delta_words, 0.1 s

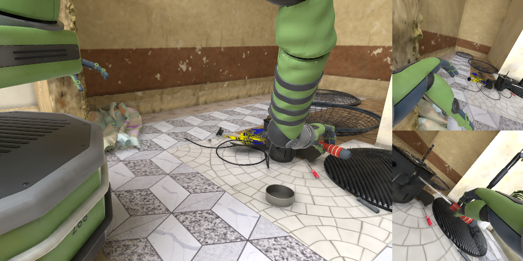R 376 334 720, 50 83 27, 61 -55 57, 19, tips 21 67 141, 23 102 143, 6 100 145. L -391 146 998, 75 64 -15, -39 24 -89, 118, tips 15 27 141, 23 -110 144, 6 -110 144. Camera 452, 0 33 95, 100 0 0

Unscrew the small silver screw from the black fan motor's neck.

R left 11 up 18 near 3 tipnear 14 ccw 1 tipleft 22 close 15t503522489i500487501m500487499 L right 0
